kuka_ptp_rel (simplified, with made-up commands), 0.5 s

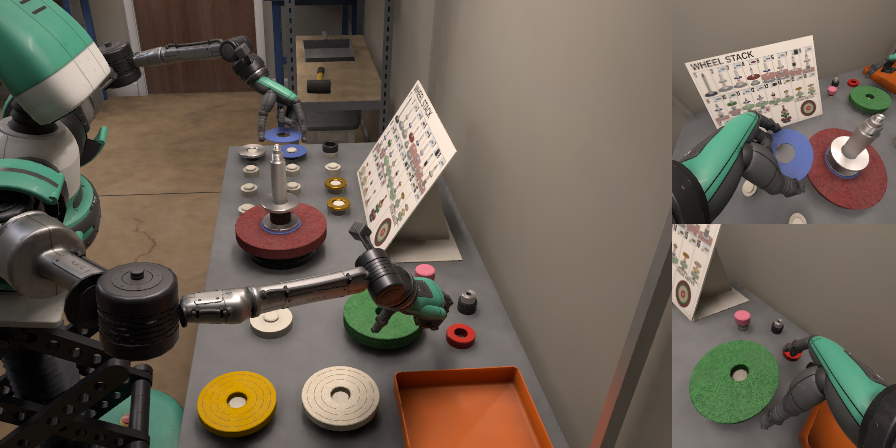R joints 106 55 -101 71 114 -44 1, 670 -285 862, -7 34 -94, 98 20 0, 96, tips 15 -12 123, 24 105 124, 6 106 125, -10 40 66, -21 39 60. L joints 112 76 -86 110 102 -58 36, 532 222 995, -10 -47 -88, -99 13 5, 55, tips 15 1 125, 16 -95 127, 7 -45 63, -10 -42 56, -22 -41 51. Torso joints 169. Base. Camera 371 -1066 1574, 18 83 -53, 98 -21 0

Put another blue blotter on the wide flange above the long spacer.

L: PTP_REL {A1 4.39, A2 -14.13, A3 3.33, A4 -6.99, A5 12.45, A6 -7.45, A7 -11.02}
L: GRIP(40.8)
